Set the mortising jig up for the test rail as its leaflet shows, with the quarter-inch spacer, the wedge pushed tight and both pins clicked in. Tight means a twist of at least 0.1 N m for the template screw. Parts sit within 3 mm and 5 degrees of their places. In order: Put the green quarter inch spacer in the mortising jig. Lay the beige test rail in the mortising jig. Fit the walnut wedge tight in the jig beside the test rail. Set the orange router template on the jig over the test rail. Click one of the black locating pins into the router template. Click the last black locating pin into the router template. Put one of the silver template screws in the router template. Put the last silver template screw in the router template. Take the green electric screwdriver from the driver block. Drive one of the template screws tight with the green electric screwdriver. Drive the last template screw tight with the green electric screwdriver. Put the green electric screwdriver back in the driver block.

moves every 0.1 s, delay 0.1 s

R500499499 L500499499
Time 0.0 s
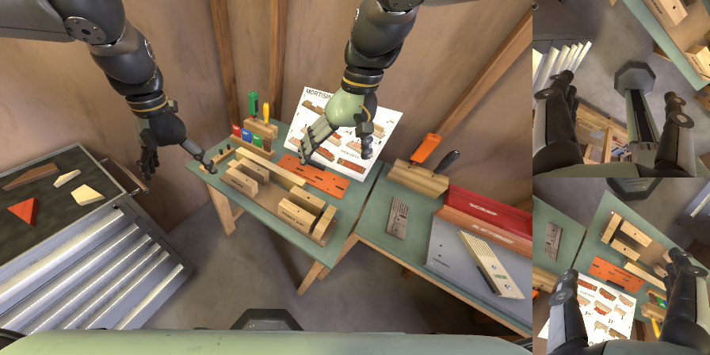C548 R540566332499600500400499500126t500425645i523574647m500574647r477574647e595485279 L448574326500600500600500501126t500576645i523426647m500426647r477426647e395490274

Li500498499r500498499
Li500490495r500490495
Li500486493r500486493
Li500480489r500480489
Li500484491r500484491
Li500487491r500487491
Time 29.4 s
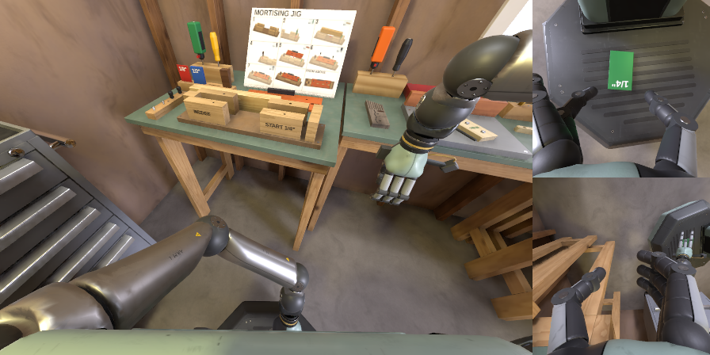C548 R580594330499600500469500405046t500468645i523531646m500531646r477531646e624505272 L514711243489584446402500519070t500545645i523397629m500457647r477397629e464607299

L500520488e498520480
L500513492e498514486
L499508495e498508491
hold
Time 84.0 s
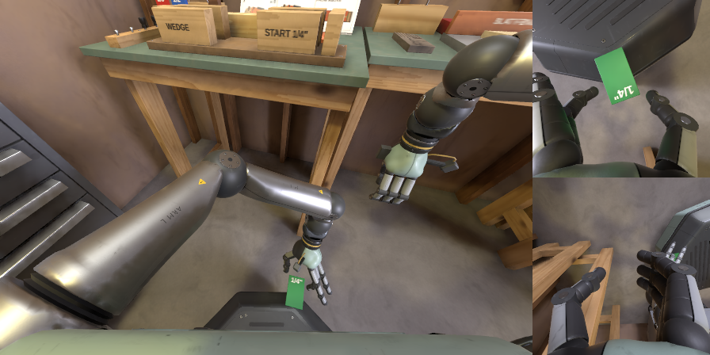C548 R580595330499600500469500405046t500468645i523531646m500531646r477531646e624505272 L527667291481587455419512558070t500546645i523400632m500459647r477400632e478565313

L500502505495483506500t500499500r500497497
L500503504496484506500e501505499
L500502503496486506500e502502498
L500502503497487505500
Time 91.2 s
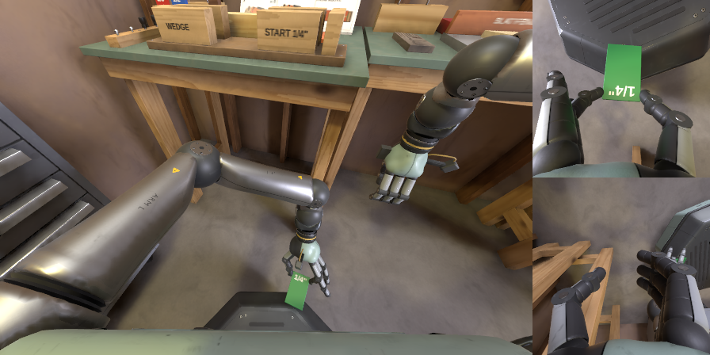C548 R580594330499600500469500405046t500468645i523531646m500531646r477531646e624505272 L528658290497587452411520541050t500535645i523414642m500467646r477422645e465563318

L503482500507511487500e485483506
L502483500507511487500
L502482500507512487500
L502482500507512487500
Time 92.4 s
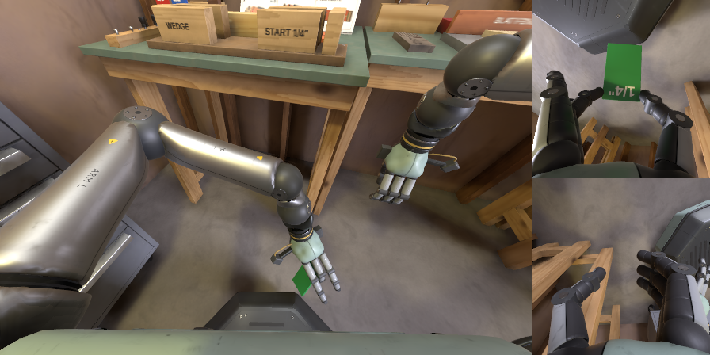C548 R580594330499600500469500405046t500468645i523531646m500531646r477531646e624505272 L533637291529592475462535586050t500535645i523414642m500467646r477422645e442547322

L502484500507512488500
L502483500507512487500e481495498
L502483501507511487500e479495498
L502483501507511487500
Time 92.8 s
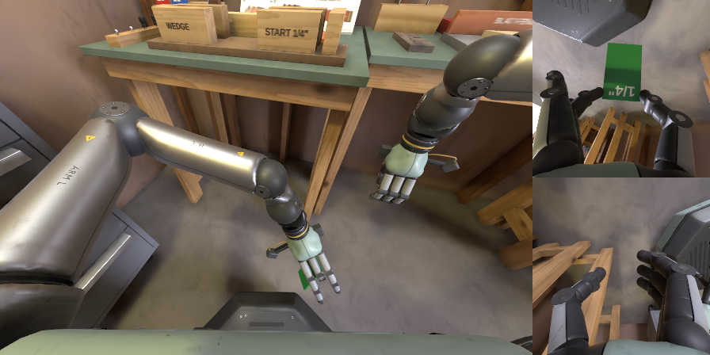C548 R580594330499600500469500405046t500468645i523531646m500531646r477531646e624505272 L534629291544587479487529595050t500535645i523414642m500467646r477422645e434545321

L502483500507512487500
L502483500507512487500
L502484501507512487500
L502484501507512487500
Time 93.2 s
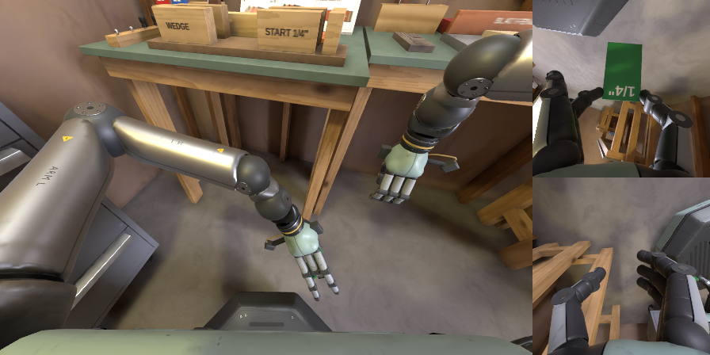C548 R580594330499600500469500405046t500468645i523531646m500531646r477531646e624505272 L536622292556580479509519598050t500535645i523414642m500467646r477422645e425544320

L502484500507512487500
L502484501506510488500
L502486501506509490500
L501490500504507493500
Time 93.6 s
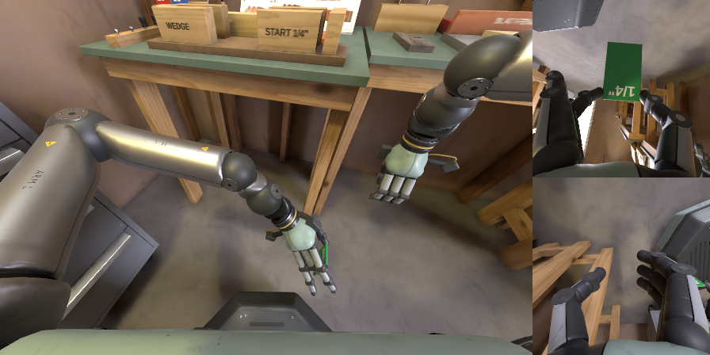C548 R580594330499600500469500405046t500468645i523531646m500531646r477531646e624505272 L537615292566571477528506596050t500535645i523414642m500467646r477422645e418546318

L500494500502504495500
hold
hold
hold
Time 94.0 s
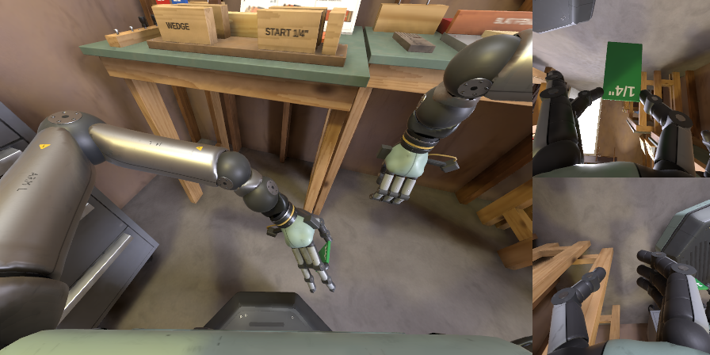C548 R580594330499600500469500405046t500468645i523531646m500531646r477531646e624505272 L538613292569568475533501594050t500535645i523414642m500467646r477422645e415547317

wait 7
R499498500 L500498499
R499495500e499495502 L500495499e501493500
R500491499e500491502 L499491499e501489500
R500488499e500489501 L499488499501500500500e500488500
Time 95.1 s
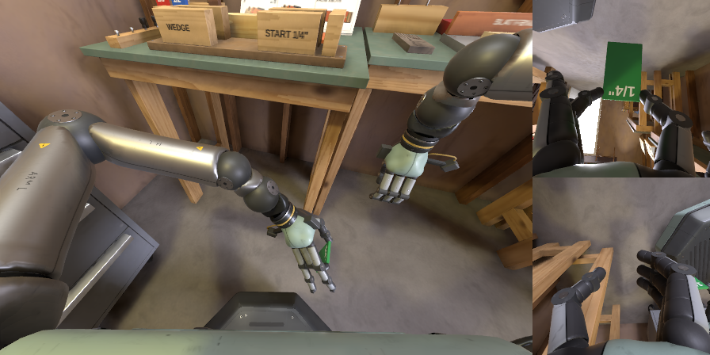C548 R580594330499600500469500405046t500468645i523531646m500531646r477531646e624506272 L538613292569568475533501594050t500535645i523413642m500467646r477422645e415547317

R499486499e499486501 L500486500e500486500
R499482499e499483501 L500483500e500484500
R500479499e500481501 L499479500e500481500
R500476500e499479501 L499476499e499478500
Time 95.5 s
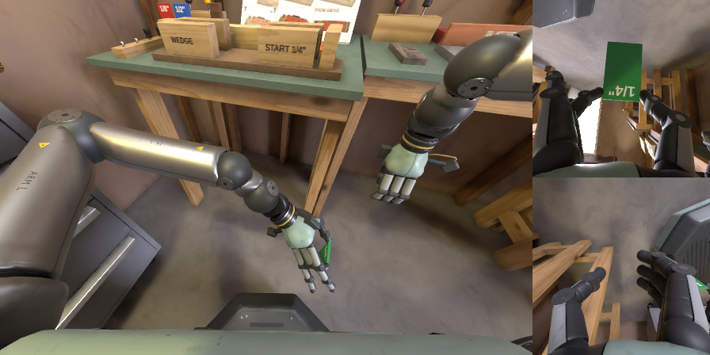C548 R580594329499600500469500405046t500468645i523531646m500531646r477531646e624506272 L538613292569568475533501594050t500535645i523413642m500467646r477422645e415548317

R499474500e499478501 L499474499e500477500
R499474499e499477501 L500473499e500477500
R499476499e499478501 L499476500e500478500
R499478499e499479501 L499479499e500480500
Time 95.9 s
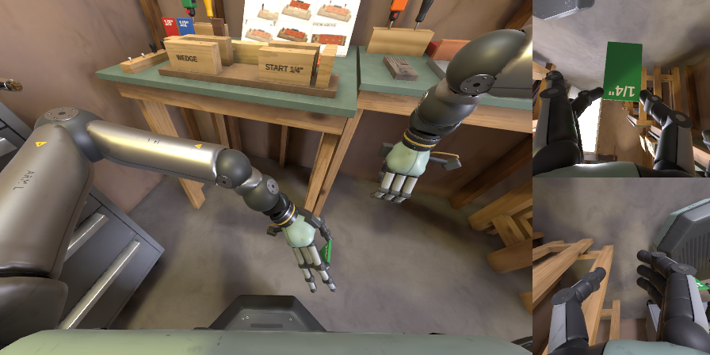C548 R580593330499600500469500405046t500468645i523531646m500531646r477531646e624505271 L538611292569568476533501594050t500535645i523413642m500467646r477422645e415546317

R499480499e499480501 L499481499e500481500
R500479499e499480501 L500480500e500481500
R500480499e499481502 L500480500e500481500
R499481499e500481502 L499481499e500482500
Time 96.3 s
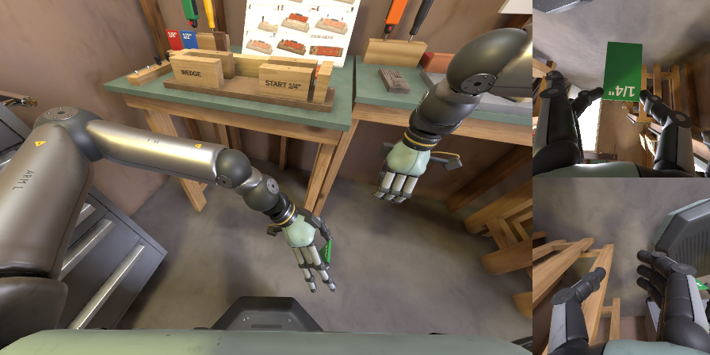C548 R580593329499600500469500405046t500468645i523531646m500531646r477531646e624504271 L538611292569568476533501594050t500535645i523413642m500467646r477422645e415545317

R499480500e499480502 L499480499e500481500
R499479500e499480502 L499479499e500481500
R499478499e499480501 L499478499e500480500
R499478499e499480501 L500479500e500480500
